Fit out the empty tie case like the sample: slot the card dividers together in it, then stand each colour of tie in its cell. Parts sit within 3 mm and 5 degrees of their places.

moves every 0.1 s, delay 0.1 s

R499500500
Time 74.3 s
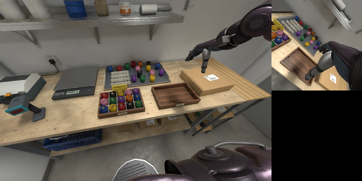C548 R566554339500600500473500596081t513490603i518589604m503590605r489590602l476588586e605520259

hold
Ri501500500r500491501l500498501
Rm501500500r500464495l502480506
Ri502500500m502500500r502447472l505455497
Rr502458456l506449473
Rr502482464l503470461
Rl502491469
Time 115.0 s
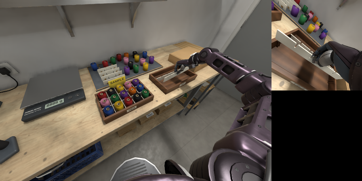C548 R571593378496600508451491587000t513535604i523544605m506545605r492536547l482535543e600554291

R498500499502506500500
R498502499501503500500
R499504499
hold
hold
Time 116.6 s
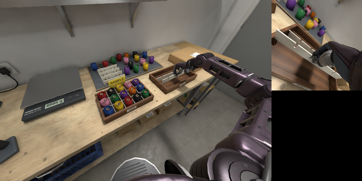C548 R571597378501599513457489590000t514535604i524543605m506545605r492536547l482535543e601555289

R499503499499500502500
R499504500499500502500
R499503500499500502500
R499502499t507531482i492485492
hold
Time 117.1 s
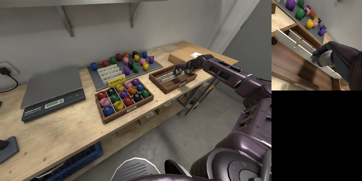C548 R571600379497599511458489590000t514535604i524543605m506545605r492536547l482535543e600556289

hold
hold
R499505499500500499500
R499511499
R499512499501500499500
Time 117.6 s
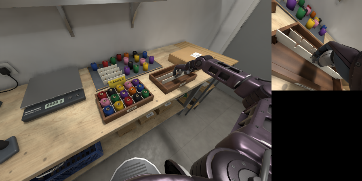C548 R571601378498599511458489590000t513535604i521544605m506545605r492536547l482535543e601556289

R499511499501500499500
R499507499
R499504499500500499500
hold
hold
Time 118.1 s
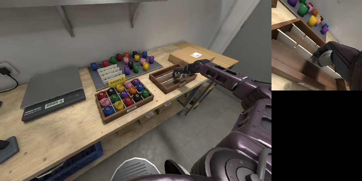C548 R571606378499599511457489590000t513535604i521544605m506545605r492536547l482535543e600557289

hold
Rt504517493i497492497m499491495
R499500499500499500500t499500500i500499500m500499500
R499499499t500498500i500502500m500502500
R500497500t500496500i500504500m500504500
R500492500500501500500t501492499i501509500m500508499r500500501l500500501
R499485499t500492500i500508500m499506500r500500503l500498504
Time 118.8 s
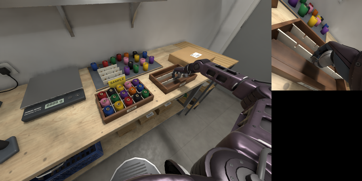C548 R571605378499599511457489589004t513531605i521548605m506549605r492536547l482535543e600557289

R499475499t500495500i499504500r500499504l500499503e502491499
R499468499r500498506l501498504e501489499
R499465499l501499503
R499467499r500499503
R499473499l500500502
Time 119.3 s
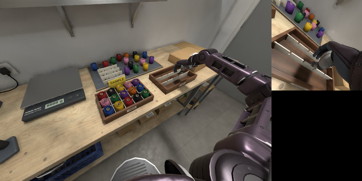C548 R571591378499599511457489590016t513525604i520553605m505554605r492534554l482533548e601553289

R499481499r500500501
R499490500
R499496500
hold
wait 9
R488500499
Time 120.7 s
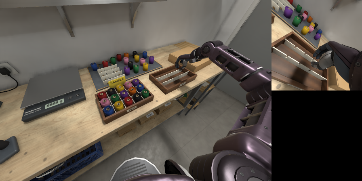C548 R571584378499599511457489590016t513525604i520553605m505554605r492534555l482533550e600552290

R476500499
R462500499500499500500
R452501499
R447501499499499500500
R446501499
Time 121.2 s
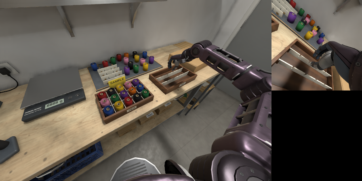C548 R557584378499599511457489589016t513525604i520553605m505554605r492534555l482533550e597552294

R446501498500499501500
R446501498500498501500e478497521
R447501499e476496521
R446501499500499500500e472496522
R446501498499499501500
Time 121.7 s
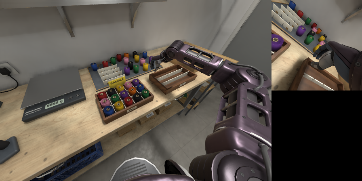C548 R528586378498599510455490589016t513525604i520553605m505554605r492534555l482533550e586551305

R446500499
R446501499500499500500
R446501498500499500500
R446501498500499501500
R447501498500499501500
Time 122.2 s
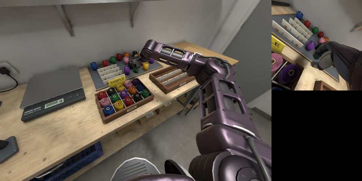C548 R499586378497600509453491588016t513525604i520553605m505554605r492534555l482533550e567550317

R447501498500498500500e456496512
R447502498
R449504498500499501500
R454509498500499501500
R468514499
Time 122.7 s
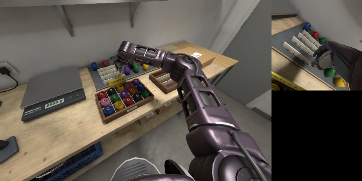C548 R470588378496600507451492587016t513525604i520553605m505554605r492534555l482533550e543550322

R482518499
R493515499
R498510499
R500506499
R500504499
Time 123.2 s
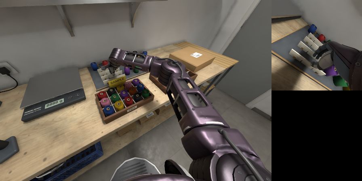C548 R461595378496600507451491587016t513525604i520553605m505554605r492534555l482533550e534554323

hold
hold
hold
R500505500500499500500
R501511501
